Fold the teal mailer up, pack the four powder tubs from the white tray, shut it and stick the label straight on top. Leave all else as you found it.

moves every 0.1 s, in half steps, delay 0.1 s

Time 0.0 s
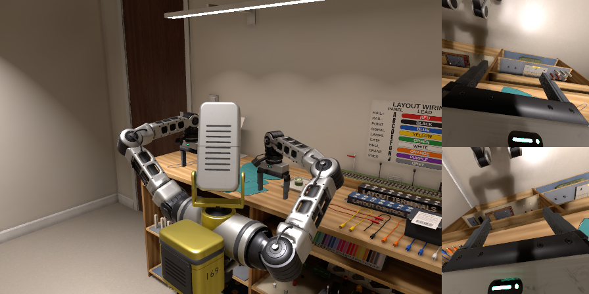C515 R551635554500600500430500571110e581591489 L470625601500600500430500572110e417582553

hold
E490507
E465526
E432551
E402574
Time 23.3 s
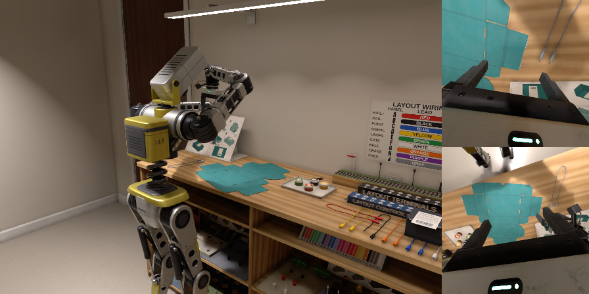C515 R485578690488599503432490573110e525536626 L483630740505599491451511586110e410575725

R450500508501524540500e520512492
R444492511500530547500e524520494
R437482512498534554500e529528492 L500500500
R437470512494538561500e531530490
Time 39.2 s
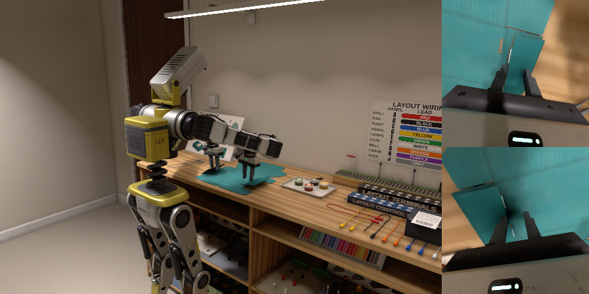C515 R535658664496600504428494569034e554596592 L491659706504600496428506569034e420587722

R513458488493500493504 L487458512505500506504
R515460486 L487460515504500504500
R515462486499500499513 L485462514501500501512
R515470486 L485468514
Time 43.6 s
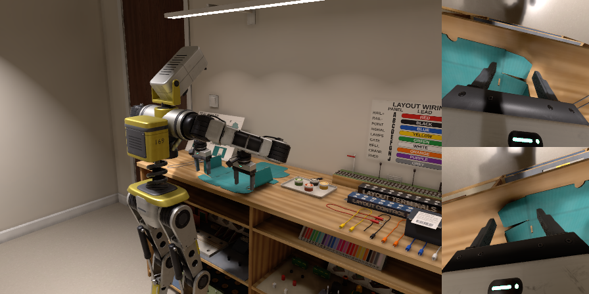C515 R530660631501599511428493569086e554594559 L475657684509600504428504569076e410590723

R484534515 L487536515e470512500
R477514525 L501544499499500499500e503520494
R478496520 L515532484
R487486512 L523514478
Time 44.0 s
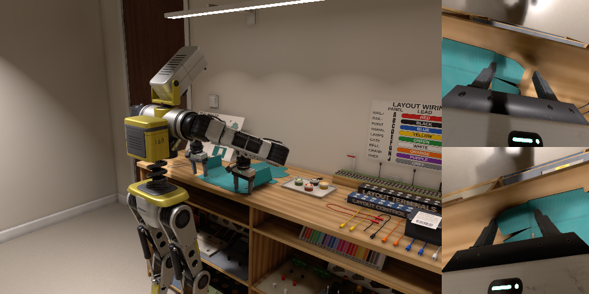C515 R526665635501599511428493569076e554597564 L473664686511599501428507569076e409593723

R493488507 L522496480
L519484482
L516486485
hold
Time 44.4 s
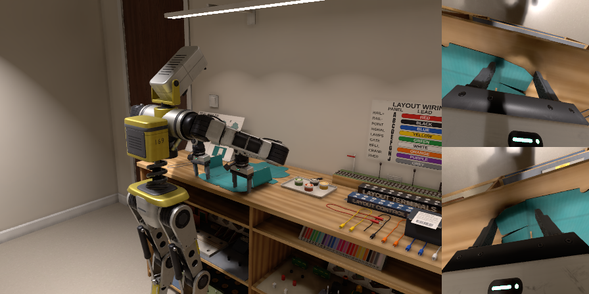C515 R526663635502599510429495570079e554597565 L475664684510599503427505568079e412593722

hold
L510498488496502496506
hold
R488498508 L513496488495504494500
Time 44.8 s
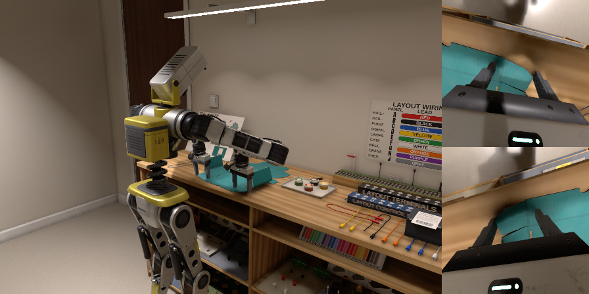C515 R526663635503600510429495570079e554597565 L475663683509600504427504568079e413593722

R490482510504502504500 L523480492495508494500
R490466512504506504481 L530462497495510494490
R484462518 L530458491496508496500
R475468523504500504472 L528466480496504496472
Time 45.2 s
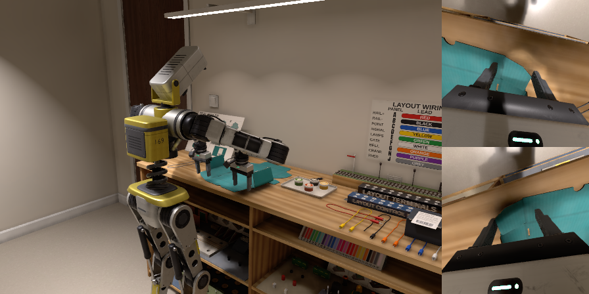C515 R526658636503599510431495572061e555596566 L478658684510599503430505571071e415590723

R479476522 L523474478
R484484518501498501460 L520482481
R494490505501500501460 L512490489
R503494497501500501486 L507496493499500499500
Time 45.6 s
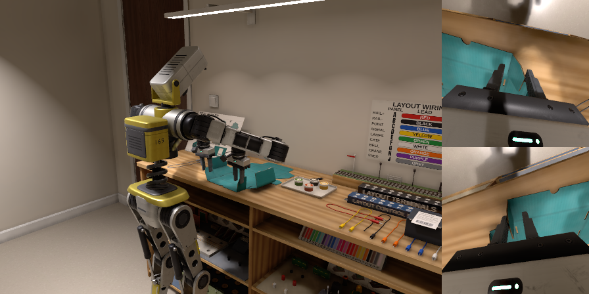C515 R522653640502599511431494572004e555596570 L483653680511599501431507572044e420589722

R506498495 L516498482492500491500
L529500470484500485480
L531508466482502484500
L529516470485502484500e500518494
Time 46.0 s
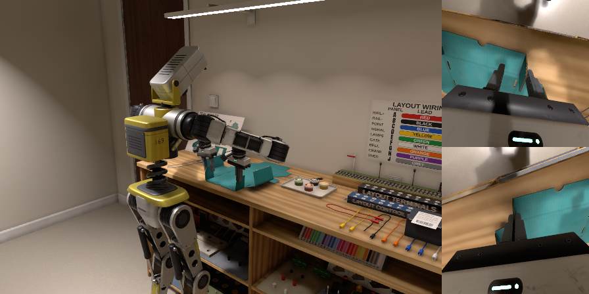C515 R522653639501599511431493572002e556595569 L487653675518598494431517571025e419592721

L525524474486500485500
R500500500500500500512 L521532478486500488500
L513540485489500491500
R496500504501500501500 L509542492495500494500
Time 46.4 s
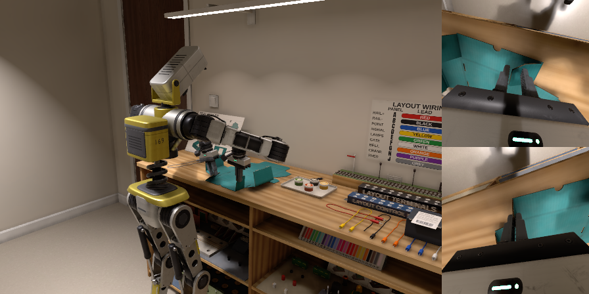C515 R522653639501599511431493572014e555595569 L492659670527595484434531569024e419598720

R479500522508500509500e501500510 L504528496499500499497
R462502538515500516510
R462508541518500516500
R468516533515500513500
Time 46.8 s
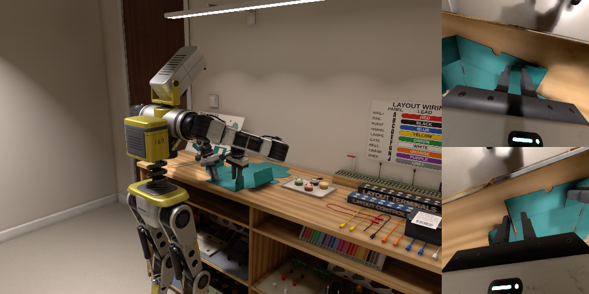C515 R517653644494598518432482571024e555597571 L493663669529594483435532568021e419599719

R475524526515500513500
R479532522512500513500
R487540515508500509500
R493538510504500504497 L499502501
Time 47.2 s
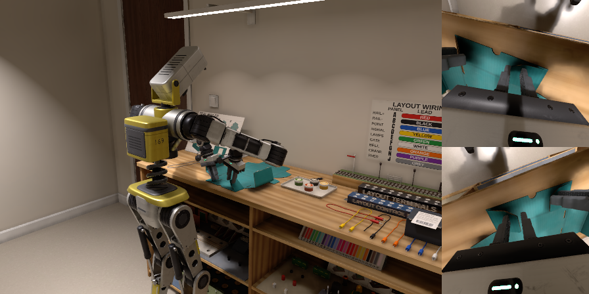C515 R512659650485595528434470569024e553602571 L493663669529594483435532568021e419599719

R500502500499500499497 L496482504503500503500
R509464492493500493505 L491458508508500506505
R516454485490500490500 L487452515512500510500
R519462479488500487508 L480462519514500512508
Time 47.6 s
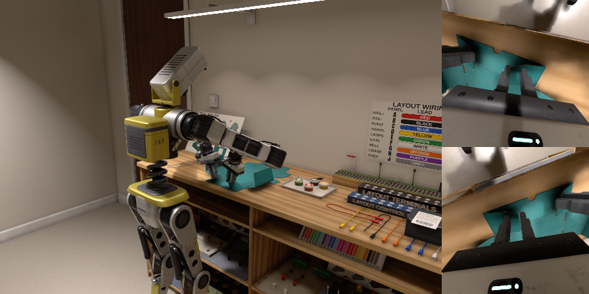C515 R512657649488596526433473569026e554600572 L492657670526596486434528570026e420595720

R523474475488500484500 L477474525515498510500e503468509
R526484473492502483506 L473484530518498508506
R531496469498502480500 L469494531520498501500
R529504467504502480500 L469502531520498495500
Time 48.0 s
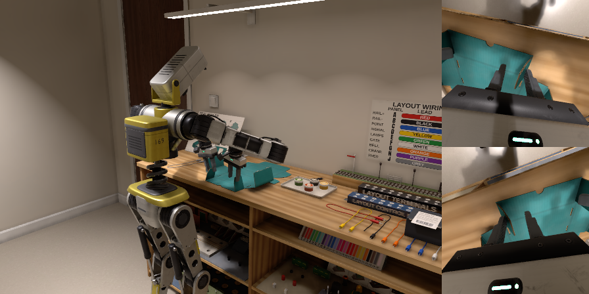C515 R518652644499598519431485571040e555597570 L486652676519598499432515572040e419590722

R521508478512502478500 L479508522523496487500
R509510492519504474497 L491510508526496481497
R501510499522504474500e495512491 L499510501526498478500
R499508499522502474500 L500510500525498477500
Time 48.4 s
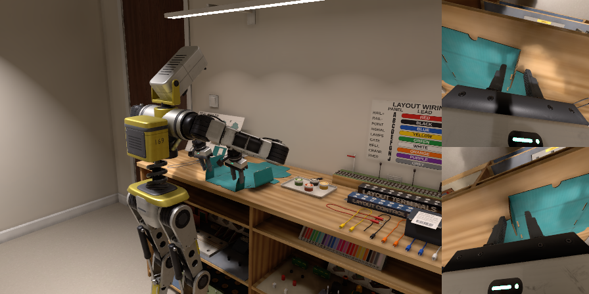C515 R521654640517594529431490572037e554598565 L483654680530594516431509572037e416592722

R500508497522502474500 L499508501525498477500
R500508497524502473497 L497508500526496475497e510526490
R500506500524502473500 L499506499526496475500
R500506500522504474500 L499506499525498477500
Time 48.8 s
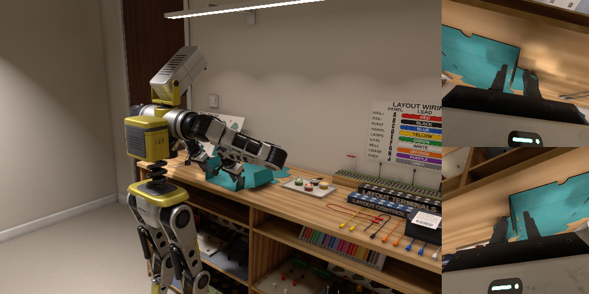C515 R521656639535583544430492571034e552604564 L482656680545583534431508572034e418598720

R500506500522504474500 L499506501525498477500
R500506497522502471496 L499506501526498475496
R500504497524502473500 L497506500526498475500e516534479
R500504497522502474500 L496504498525496477500
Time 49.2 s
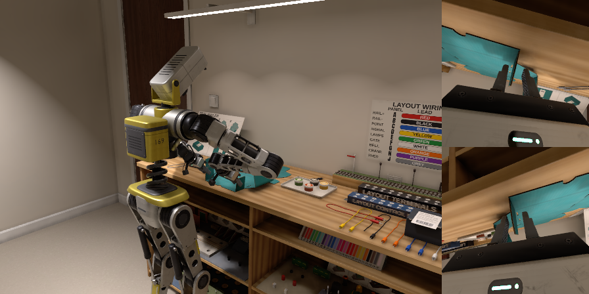C515 R521657639551566555430494572030e548611563 L482657680557566549431506572030e421606716

R500502497515502484500 L499502499515498486500
Re498502507
hold
R501500501500500500470 L500500500500500500470
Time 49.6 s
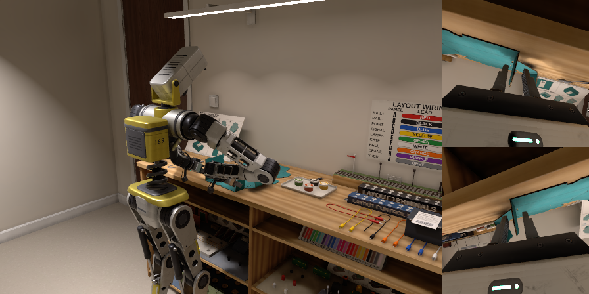C515 R521658638558556560431494572030e546613563 L481657680562556555431506572030e422608714

hold
R500500500
hold
hold
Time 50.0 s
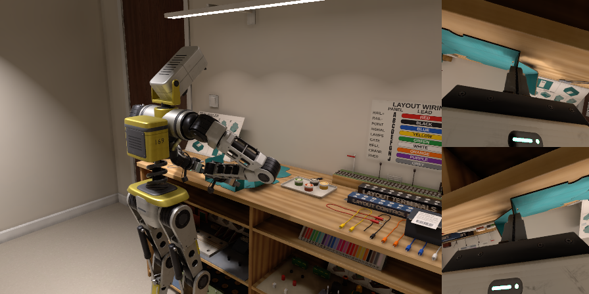C515 R521658639558556560431494572002e547613563 L481657680562556555431506572002e422608714

hold
R504494504486500508500 L504496504494500514500
R505490509473500517500 L508490506485500528500
R510488510468500524500 L510490510478500532500e499460520
R510490510471498527500 L510492510473500530500e495456521
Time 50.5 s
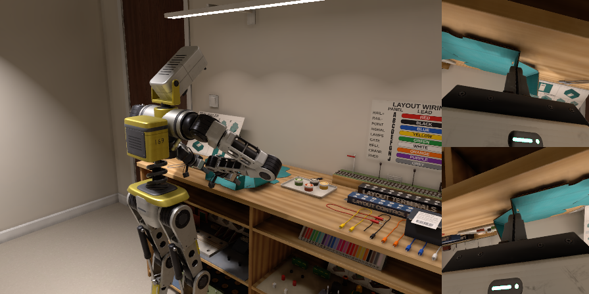C515 R522656640551570550431498573002e549609566 L483655681552570549430502572002e422603717

R512492510472498529500 L511492512473500530500
R512492510471500527500 L511494512473500530500
R512494510471500527500 L511496512472500529500
R512496510472500529500 L511498515471500530500
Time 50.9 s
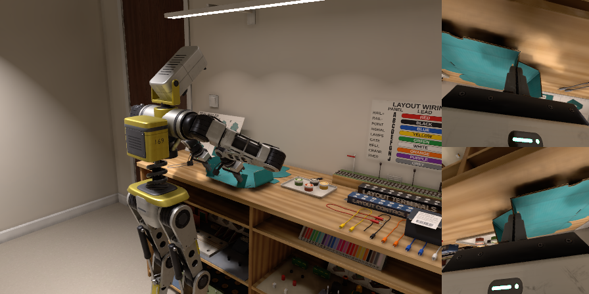C515 R524654642537586536431499572002e552604568 L485653683538585536430501572002e421597719

R512498510472500529500 L511500515472500532500
R514498512472500529500 L512502516472500532500
R514502512471500527500 L514504515472502532500e515478502
R514504512471500527500 L514506515473502530500e520486498
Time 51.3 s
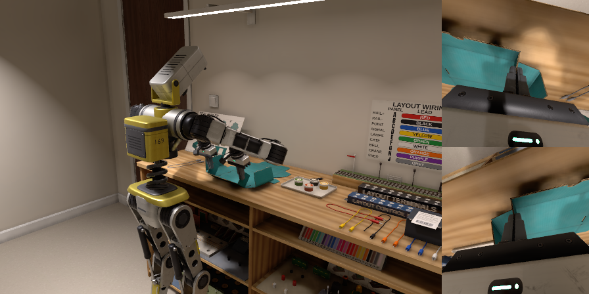C515 R527652645514598515431499572002e555598574 L488651685516598514430501572002e422590721

R515506513472500529500 L514508515473500530500e524496494
R515508513472500529500 L514510515472500529500
R512510513474500527500 L512514513472500529500
R512514513472500526500 L512516513475502529500
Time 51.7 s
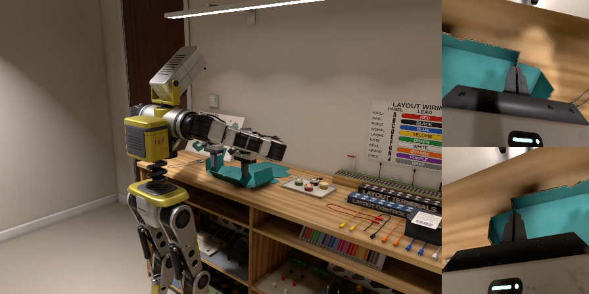C515 R530651648493600494431499573002e555597582 L491651688495600493430501571002e428589720

R512516513472500526500 L512518513475502529500
R514518512474500527500 L511522512475500529500
R512522510474500527500 L509524513475500529500
R511524509472500526500 L508526512475502529500
